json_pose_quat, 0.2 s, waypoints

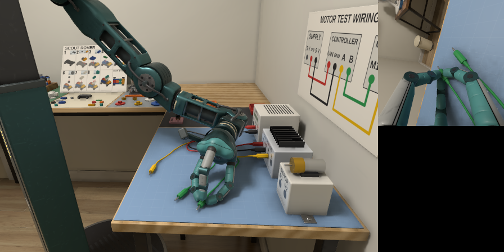R 97 -488 17, -74 -29 -61, 57 22 -79, 8, tips 0 -9 149, 12 7 151, -12 7 151. Base. Camera -211 -781 364, 63 68 -39, 72 -69 -3
{"arm": {"position": [0.097, -0.488, 0.017], "rotation": [0.247, -0.510, -0.740, 0.363], "gripper": 0.008, "thumb": [0.000, -0.009, 0.149], "index": [0.012, 0.007, 0.151], "middle": [-0.012, 0.007, 0.151]}, "base": [0.000, 0.000, 0.000]}

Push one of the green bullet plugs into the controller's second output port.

{"arm": {"position": [0.097, -0.488, 0.015], "rotation": [0.248, -0.509, -0.740, 0.362], "gripper": 0.000, "index": [0.004, 0.002, 0.147], "middle": [-0.004, 0.002, 0.147]}}
